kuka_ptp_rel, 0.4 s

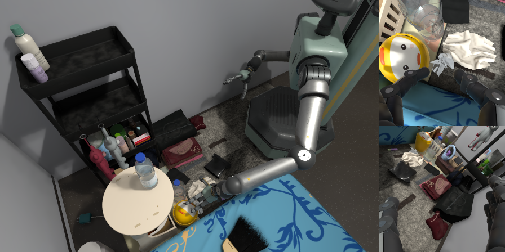R joints -12 28 -17 132 -47 -19 80, 391 18 368, 41 85 -34, 77 -12 63, 126, tips 0 -75 145, 23 74 147, 0 74 147, -23 74 147. L joints -4 70 -3 63 -57 5 117, 456 662 214, 43 -15 -89, -52 -85 -11, 35, tips 0 27 145, 23 -103 129, 0 -26 146, -23 -102 129. Torso joints 179. Camera 398 1082 1352, 16 -58 -80, -97 -24 -2

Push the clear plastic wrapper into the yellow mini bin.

L: PTP_REL {A1 3.22, A2 1.64, A3 -6.21, A4 1.16, A5 0.53, A6 -0.16, A7 -12.69}
L: GRIP(39.5)
